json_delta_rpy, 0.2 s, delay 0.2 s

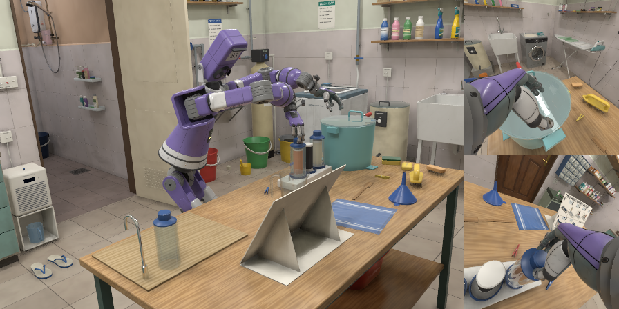R 495 -11 229, 1 0 -100, 45 -89 1, 40, tips 13 17 124, 24 72 126, 5 72 125, -10 42 56. L 655 263 329, 46 -35 -82, -61 -80 0, 63, tips 15 -8 124, 24 -86 125, 6 -86 125, -10 -40 66. Base. Camera 756 -1975 742, -28 92 -28, 96 28 -5

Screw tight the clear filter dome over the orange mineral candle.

{"right": {"position": {"x": 0.7, "y": -0.1, "z": -0.4}, "rotation": {"roll": 0.2, "pitch": -0.1, "yaw": 16.2}, "grip": 0.60, "thumb": {"thumb_x": 1.1, "thumb_y": -4.8, "thumb_z": 0.0}, "index": {"index_x": 0.0, "index_y": 9.5, "index_z": -1.0}, "middle": {"middle_x": 0.9, "middle_y": 10.6, "middle_z": -0.7}, "ring": {"ring_x": -0.1, "ring_y": -0.2, "ring_z": 4.1}}}
